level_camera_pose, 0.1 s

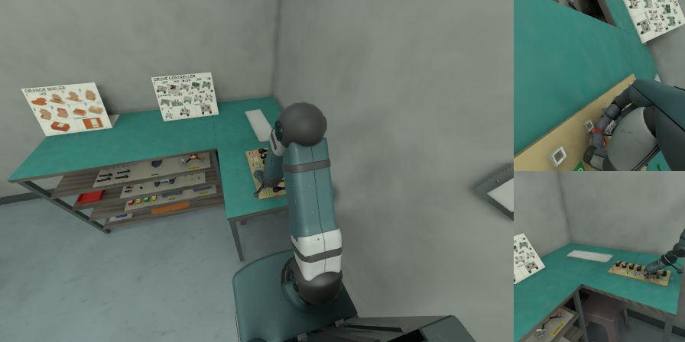R 29 737 548, 21 97 15, -52 -2 85, 0, tips 18 36 106, 19 54 108, 6 44 65. Base. Head -14 49. Camera 747, 0 75 66, 100 0 0
R507684387521597515448498585000t500500500i500500500m500500500 B500500500 E500500

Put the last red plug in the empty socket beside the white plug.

R507684387520597515449497586000t500502499i500498499
